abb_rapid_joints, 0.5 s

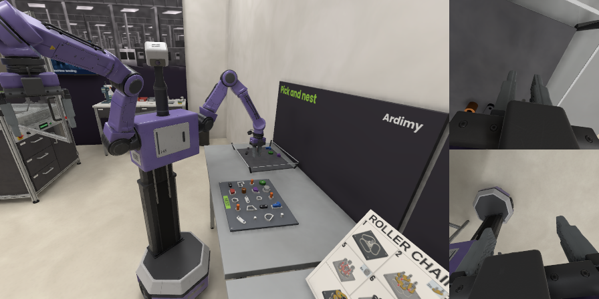R joints 157 -14 -72 77 78 -136 -11, 350 -472 1369, 0 0 -100, 0 -100 0, 94. L joints 170 25 -51 123 -4 -37 -57, 275 527 959, 0 -1 -100, -40 -92 1, 25. Torso joints 778. Base. Camera 996 -501 1515, -65 65 -39, 70 71 1
T_ROB_R: MoveAbsJ [157.4,-14.1,-71.6,77.0,78.3,-136.1,-10.5], vmax, fine, tool0;
T_ROB_R: g_MoveTo 94.0;
T_ROB_L: MoveAbsJ [170.3,25.5,-50.8,123.4,-4.3,-37.0,-57.0], vmax, fine, tool0;
T_ROB_L: g_MoveTo 24.6;
Set_torso [777.8];
Set_base [0.0,0.0,0.0];

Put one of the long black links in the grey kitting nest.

T_ROB_R: MoveAbsJ [157.3,-14.0,-71.6,77.0,78.3,-136.0,-10.5], vmax, fine, tool0;
T_ROB_L: MoveAbsJ [169.7,33.2,-71.3,110.4,10.2,-40.8,-107.8], vmax, fine, tool0;
Set_base [0.0,-0.1,0.0];
